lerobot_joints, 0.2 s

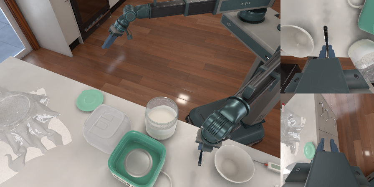R joints 10 134 160 0 -50 54, 888 -313 1072, 64 -11 -76, -71 -48 -53, 20. L joints 22 127 148 4 -97 32, 658 395 1018, -9 -11 -99, 80 -60 -1, 8. Torso joints 765. Camera 962 619 1763, -17 -60 -78, -95 32 -4
{"right_j1.pos": 9.8, "right_j2.pos": 133.7, "right_j3.pos": 160.3, "right_j4.pos": 0.4, "right_j5.pos": -49.6, "right_j6.pos": 53.7, "right_grip.pos": 25, "left_j1.pos": 21.7, "left_j2.pos": 127.2, "left_j3.pos": 147.8, "left_j4.pos": 3.9, "left_j5.pos": -96.9, "left_j6.pos": 31.5, "left_grip.pos": 10, "t1.pos": 765.3}

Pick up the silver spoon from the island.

{"right_j1.pos": 9.8, "right_j2.pos": 134.9, "right_j3.pos": 161.4, "right_j4.pos": 0.3, "right_j5.pos": -50.2, "right_j6.pos": 53.7, "right_grip.pos": 25, "left_j1.pos": 21.7, "left_j2.pos": 126.7, "left_j3.pos": 147.3, "left_j4.pos": 3.8, "left_j5.pos": -96.6, "left_j6.pos": 31.6, "left_grip.pos": 0, "t1.pos": 773.7}
